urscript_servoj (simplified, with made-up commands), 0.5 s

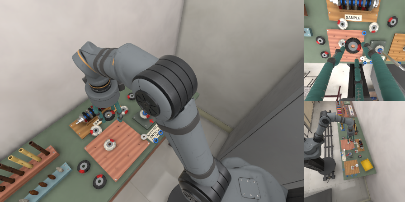R joints -33 33 26 88 -23 76 115, 588 78 167, 4 -3 -100, 70 -71 5, 63. Torso joints 761. Base. Camera 252 240 726, 37 -47 -80, -77 -64 2
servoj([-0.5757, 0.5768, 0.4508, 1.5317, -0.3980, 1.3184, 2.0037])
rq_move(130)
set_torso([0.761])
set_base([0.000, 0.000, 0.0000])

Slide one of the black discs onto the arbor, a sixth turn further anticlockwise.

servoj([-0.4362, 0.7026, 0.2393, 1.6175, -0.4055, 1.4352, 1.9039])
rq_move(140)
